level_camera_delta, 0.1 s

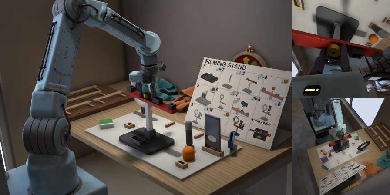R -17 533 1529, 0 100 0, 94 0 -33, 37. Base. Camera 738, -2 33 94, 100 7 0

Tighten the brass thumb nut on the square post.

R502500509500444500500 B500500500
